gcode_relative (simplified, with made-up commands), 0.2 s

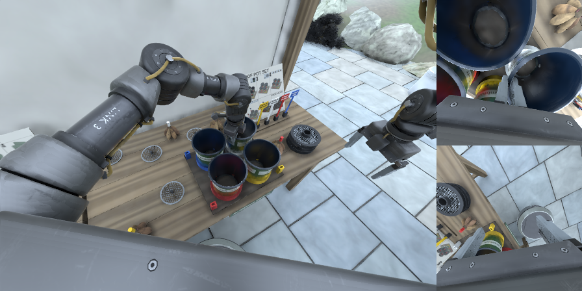R 461 -409 316, 0 0 -100, -94 -34 0, 110. L 608 7 174, 9 -4 -100, 94 -34 10, 8. Base. Camera 124 11 751, 59 9 -80, 14 -99 0

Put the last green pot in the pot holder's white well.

T2 G91 G1 X-0.5 Y0.2 Z-8.0 A0.0 B0.0 C0.0 S0.0
